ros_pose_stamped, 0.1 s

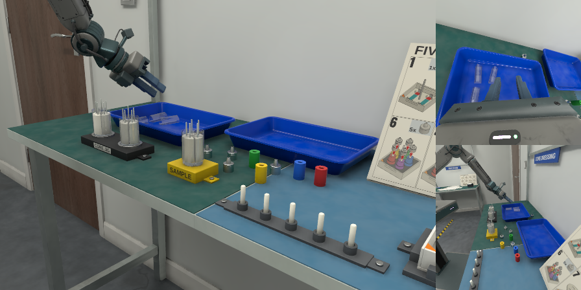R 657 295 113, 77 -9 -63, 24 -88 42, 33. Base. Camera 210 -678 304, 53 79 -31, 83 -56 2
pose: {position: {x: 0.6572, y: 0.2950, z: 0.1129}, orientation: {x: 0.880, y: 0.204, z: 0.404, w: 0.142}}
gripper: {position: 0.0330}
base: {forward: 0.0000, left: 0.0000, turn_left: 0.000}

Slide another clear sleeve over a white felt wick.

pose: {position: {x: 0.6770, y: 0.3126, z: 0.0832}, orientation: {x: 0.918, y: 0.083, z: 0.386, w: 0.031}}
base: {forward: 0.0001, left: 0.0000, turn_left: 0.000}
